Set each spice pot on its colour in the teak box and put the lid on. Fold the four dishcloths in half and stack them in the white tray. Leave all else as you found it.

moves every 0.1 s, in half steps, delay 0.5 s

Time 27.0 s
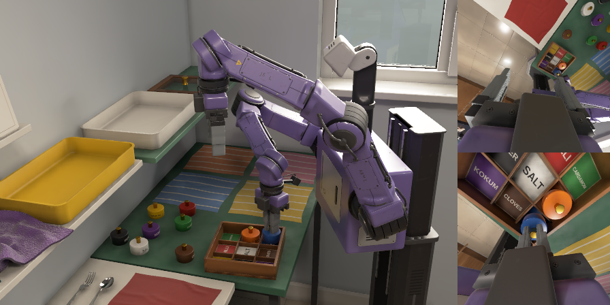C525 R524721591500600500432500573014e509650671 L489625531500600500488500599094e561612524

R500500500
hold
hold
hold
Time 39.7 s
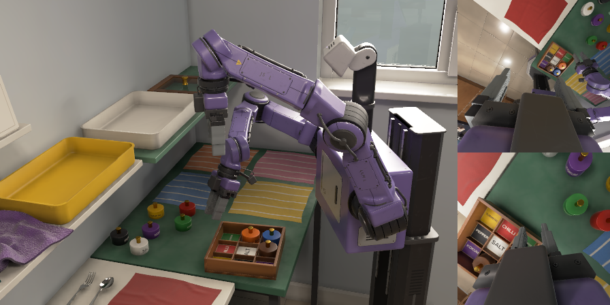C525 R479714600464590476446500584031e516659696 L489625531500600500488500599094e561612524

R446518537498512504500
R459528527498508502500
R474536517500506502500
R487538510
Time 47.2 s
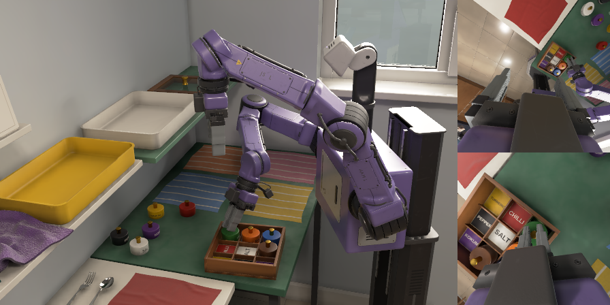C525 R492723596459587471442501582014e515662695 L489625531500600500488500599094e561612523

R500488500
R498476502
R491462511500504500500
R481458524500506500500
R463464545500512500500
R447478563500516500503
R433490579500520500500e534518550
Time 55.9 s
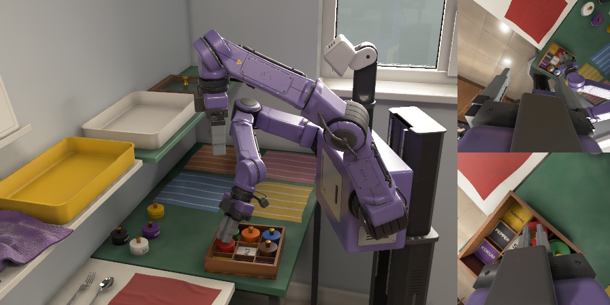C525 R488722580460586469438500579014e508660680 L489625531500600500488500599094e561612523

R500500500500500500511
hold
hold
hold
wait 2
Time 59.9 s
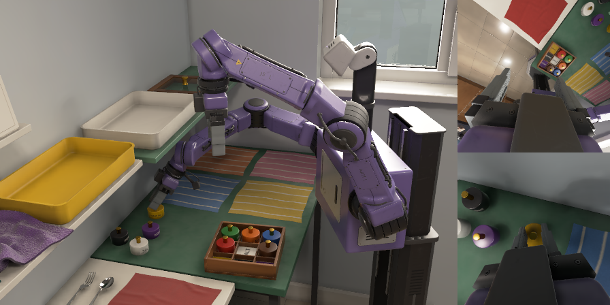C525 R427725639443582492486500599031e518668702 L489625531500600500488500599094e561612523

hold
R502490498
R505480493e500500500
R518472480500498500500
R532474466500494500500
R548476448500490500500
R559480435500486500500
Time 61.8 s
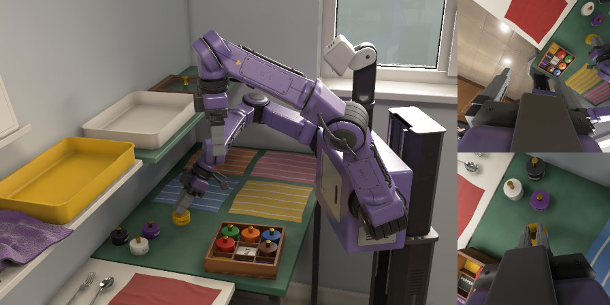C525 R452714610446582481466500594014e516661697 L489625531500600500488500599094e561612523

R563492408500476500500
R560496414500478500500
R555498421500478500500e486494447
R550500428498482500500e486498451
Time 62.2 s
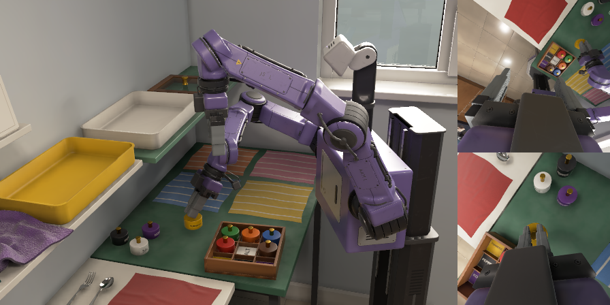C525 R464708593450582473453500588014e513657690 L489625531500600500488500599094e561612523

R543504436498484500500e487506457
R536508447498486500500
R527516458500488500500
R521520471500492500500
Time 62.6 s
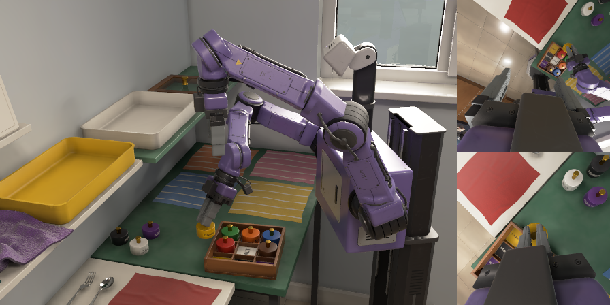C525 R475707577453582467442499581014e510654680 L489625531500600500488500599094e561612523

R512524484
R507522493
hold
hold
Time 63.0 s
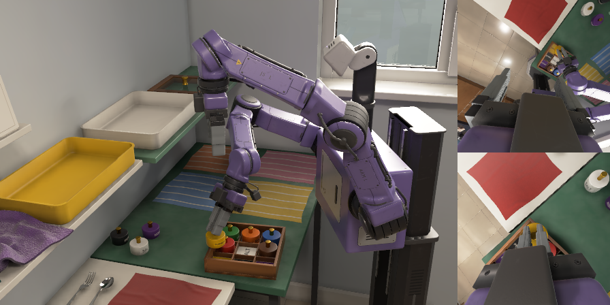C525 R482708567457582462434500575014e508654672 L489625531500600500488500599094e561612523

hold
R500500500
hold
hold
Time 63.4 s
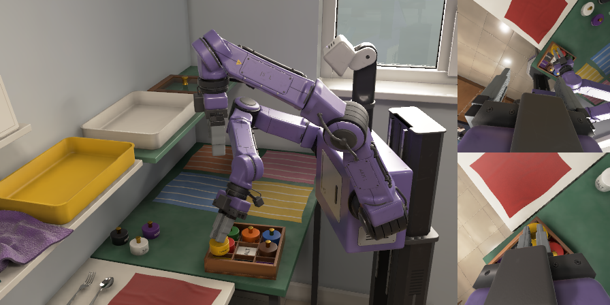C525 R484712564458582461432500574014e507655669 L489625531500600500488500599094e561612523

R500502500
R500506500
R500512502
R500514502
R500514502
R500514500
R502514500
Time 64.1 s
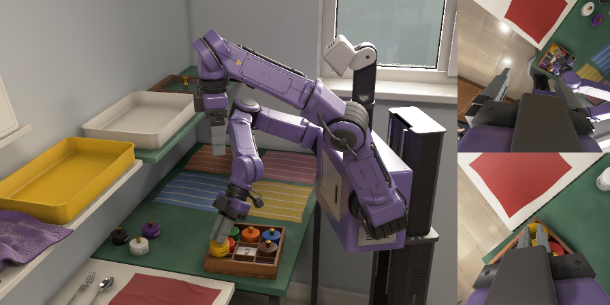C525 R484712564458582461433500574014e507656668 L489625531500600500488500599094e561612523

R502514500500498500500
R500514500
R500514502e496514502
R500514502
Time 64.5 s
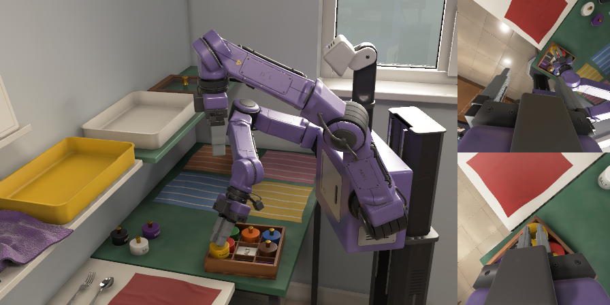C525 R484714564458582461432500574014e506656668 L489625531500600500488500599094e561612523

R500514500
R500514500
R500516500
R500514500
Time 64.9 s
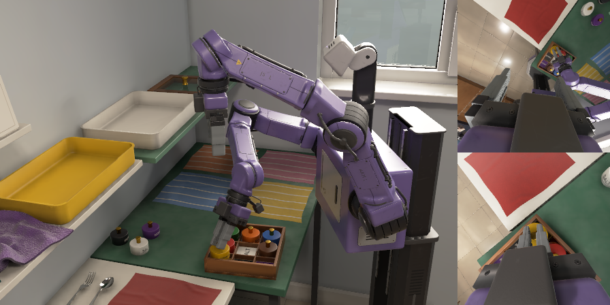C525 R484717564458582461432500573014e506657668 L489625531500600500488500599094e561612523

R500514500
R500514500
R502514502
R502512502
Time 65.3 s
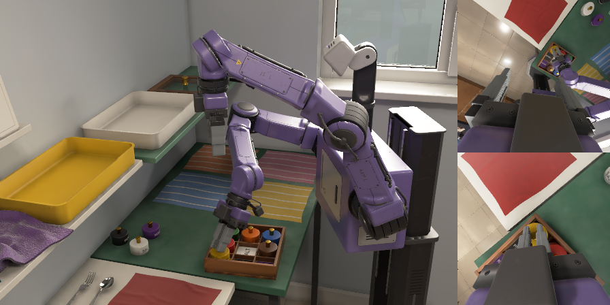C525 R484719564458582461432500573014e505659668 L489625531500600500488500599094e561612523

R500510502
R500500500
hold
hold
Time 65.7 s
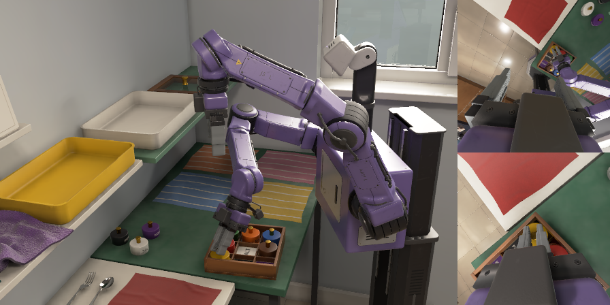C525 R484722564458582461432500573014e505660668 L489625531500600500488500599094e561612523

hold
hold
hold
R500500500500500500512
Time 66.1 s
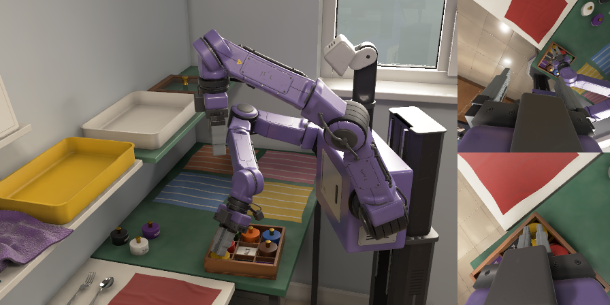C525 R484723564458582461432500573014e505661668 L489625531500600500488500599094e561612523

hold
hold
hold
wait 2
R500488502
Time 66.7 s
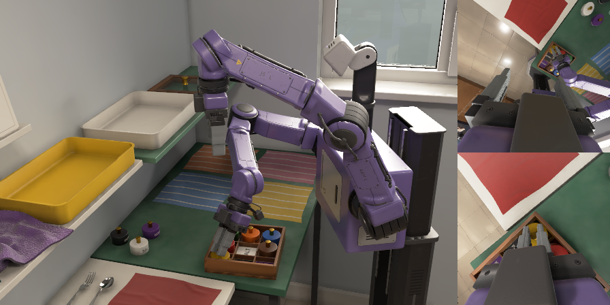C525 R484723564458582461432500573026e505661668 L489625531500600500488500599094e561612523

R498476504
R490462513500504500500
R477460525500508500503
R457466545500514500500e510488535
R441478562500518500500e510500549
R427492577500522500500e511508557
R418500586500524500500e513510557
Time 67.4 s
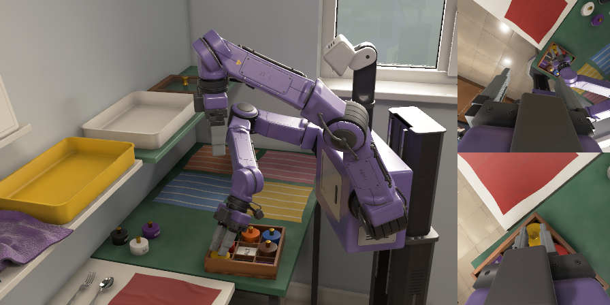C525 R484721564458582461432500573026e505660668 L489625531500600500488500599094e561612523

R414504589500524500500e515512555
R410504587500524500500e514512549
R407506582500522500503e511516539
R405504578500522500500
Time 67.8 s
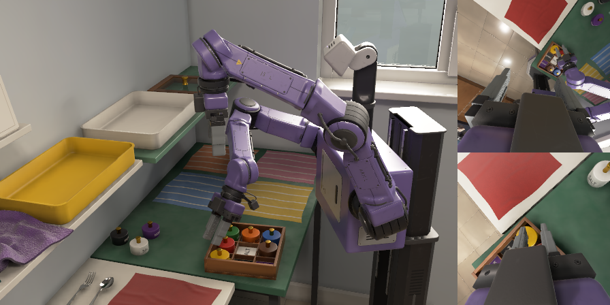C525 R478715571455582464437500577029e507657673 L489625531500600500488500599094e561612523

R406506572500520500500
R411506565500518500500
R416506558500514500500
R424506552500512500500e498516504
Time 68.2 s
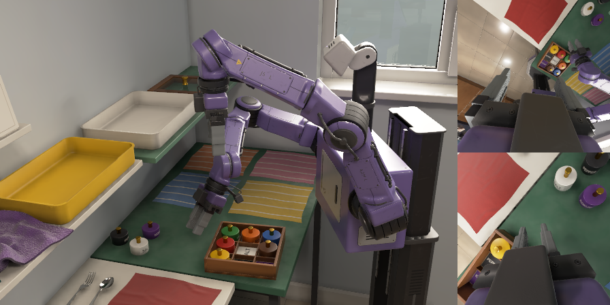C525 R466715583452582469446500584029e509659683 L489625531500600500488500599094e561612523

R429508545500512500500e496516498
R436512538500510502500e493518495
R445518529500508502500e493518493
R454524520500506502500
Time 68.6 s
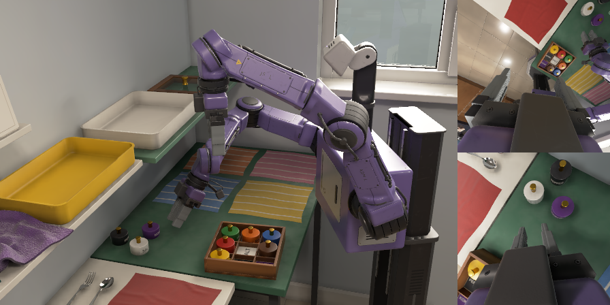C525 R448717598448582476458501591032e511661687 L489625531500600500488500599094e561612523

R465526510
R474526503
R482522500500502500500
R490518497
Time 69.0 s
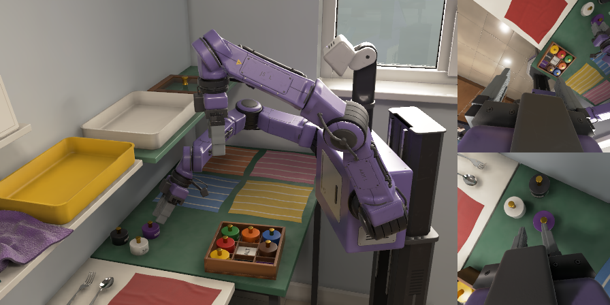C525 R436718606447582479465501594032e510664687 L489625531500600500488500599094e561612523

hold
R498506498
hold
hold
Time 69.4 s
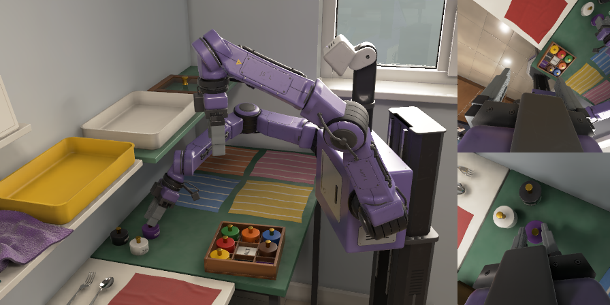C525 R429722608446582481467500594032e509667685 L489625531500600500488500599094e561612523

hold
R500498500500500500468
hold
hold
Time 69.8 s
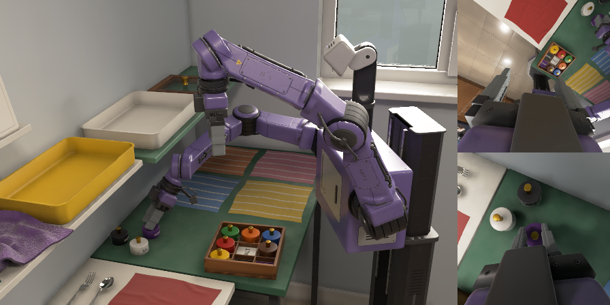C525 R427725608446582481468501595032e508668684 L489625531500600500488500599094e561612523

hold
hold
hold
R504490500
R508480497500498500500
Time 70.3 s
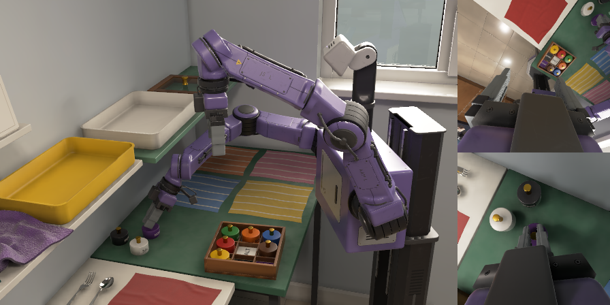C525 R427725608446582481468501595014e508668684 L489625531500600500488500599094e561612523

R523470491500496500500
R542468483502494500500
R563470474502490500500e510484517
R579472468502486500500e513484521
R590470461500484500500e513484521
R595466456500484500500e512478515
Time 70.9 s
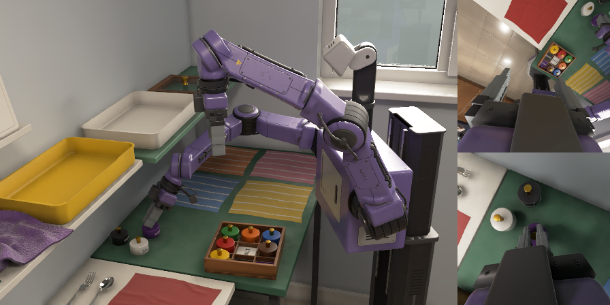C525 R427724608446582481468501595014e508667684 L489625531500600500488500599094e561612523

R597464452500482500500
R594462448500482500500
R594462446500480500500
R594464444500480500500e503474488
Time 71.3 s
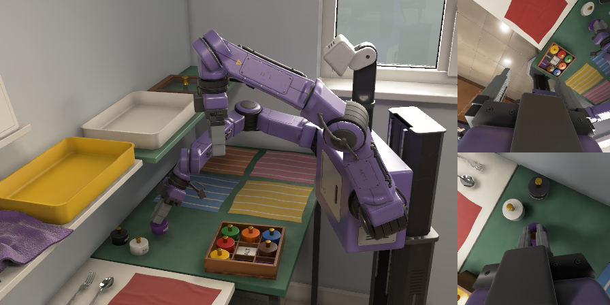C525 R435719605447582480464500593014e510664687 L489625531500600500488500599094e561612523

R596470442500480500500e500478484
R596478440500480498500e497480478
R597486440500478498500e495482474
R597492440500476498500e494484470
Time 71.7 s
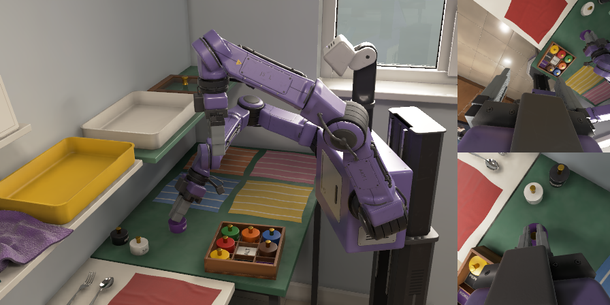C525 R452713597449582474454500589014e512660689 L489625531500600500488500599094e561612523

R597498440500476500500e492486467
R597500440500476500500e491486461
R599500438500476500500e491484457
R597502440500476500500e492484453
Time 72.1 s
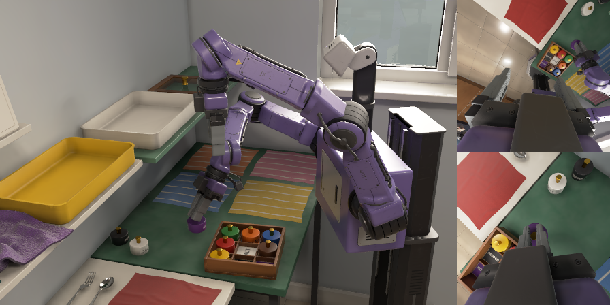C525 R468707587452582468444499583014e512656686 L489625531500600500488500599094e561612523

R596502442500478500500e492486451
R590502445500478500500e492488451
R583500450500480500500e494490450
R573502455500482498500
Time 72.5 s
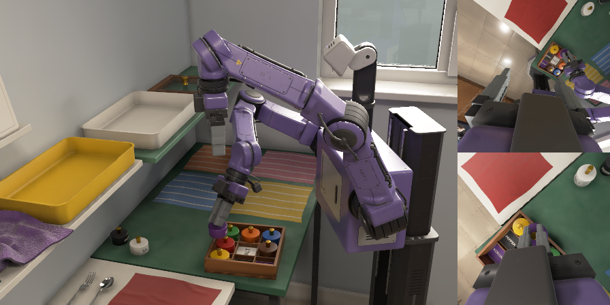C525 R485706577457582462433500575014e511653681 L489625531500600500488500599094e561612523

R564504460500484498500
R554508467500486500500
R543516475500490500500
R530522482
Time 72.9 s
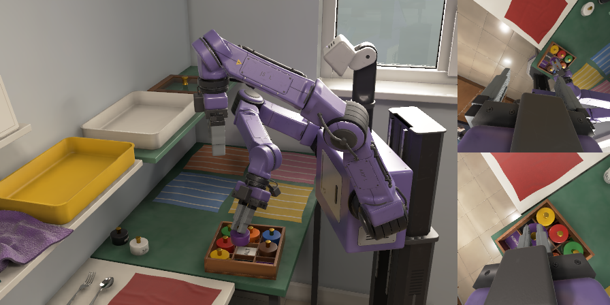C525 R501707567462582457424499565014e509650672 L489625531500600500488500599094e561612523

R517524490498496500500
R507522495e493516493
R502514500
hold
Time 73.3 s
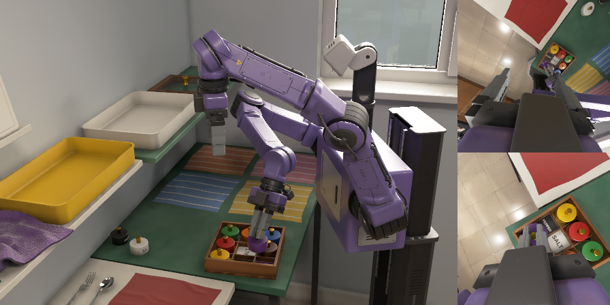C525 R511707560467582454419500558014e509649665 L489625531500600500488500599094e561612523

hold
hold
R500500500
R500504500
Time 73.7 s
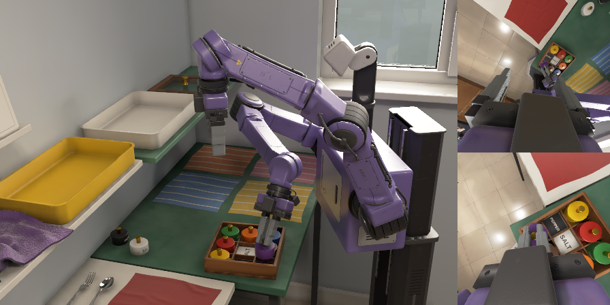C525 R516711557468582452416500555014e508649661 L489625531500600500488500599094e561612523

R500508500
R500512500
R500514500
R500516500
R500514500
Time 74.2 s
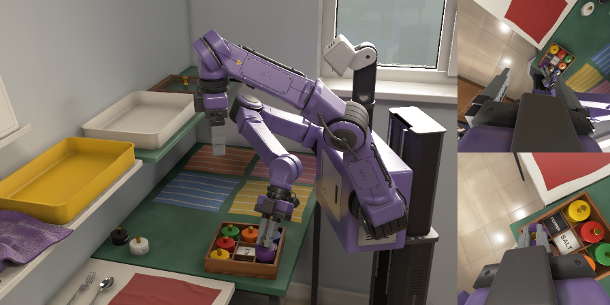C525 R516712557468582452416500555014e508650661 L489625531500600500488500599094e561612523

R500514500
R500514500
R500514500
R500514500
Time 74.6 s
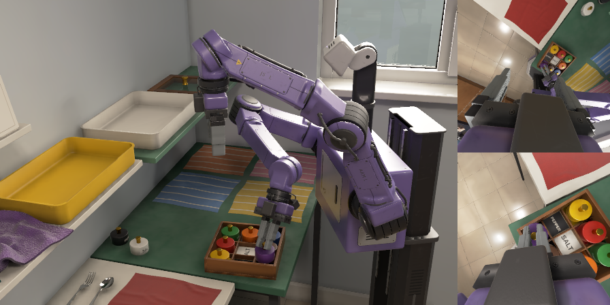C525 R516714557468582452416500555014e507651661 L489625531500600500488500599094e561612523

R500514500
R500514500
R500514500e496514497
R500514502
